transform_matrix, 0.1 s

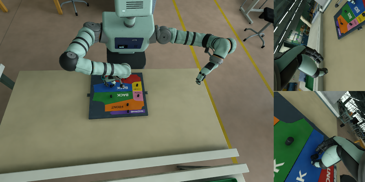R 362 -137 853, 0 4 -100, -23 -97 -4, 24, tips 13 21 104, 20 58 105, 6 57 105. L 494 367 1084, 28 9 -96, -56 83 -9, 24, tips 13 -21 104, 20 -58 106, 6 -58 105. Base. Camera 852 -103 1692, -46 15 -88, 12 99 11
right matrix: 0.973 -0.229 -0.002 0.362 -0.228 -0.973 0.043 -0.137 -0.012 -0.041 -0.999 0.853; gripper: 0.024; thumb: 0.013 0.021 0.104; index: 0.020 0.058 0.105; middle: 0.006 0.057 0.105
left matrix: -0.782 -0.558 0.279 0.494 -0.557 0.825 0.089 0.367 -0.280 -0.086 -0.956 1.084; gripper: 0.024; thumb: 0.013 -0.021 0.104; index: 0.020 -0.058 0.106; middle: 0.006 -0.058 0.105
base: 0.000 0.000 0.000

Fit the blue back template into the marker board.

right matrix: 0.968 -0.249 0.012 0.371 -0.249 -0.968 0.042 -0.147 0.001 -0.043 -0.999 0.888; middle: 0.006 0.058 0.105
left matrix: -0.781 -0.558 0.280 0.493 -0.557 0.826 0.090 0.367 -0.281 -0.086 -0.956 1.084; index: 0.020 -0.058 0.105
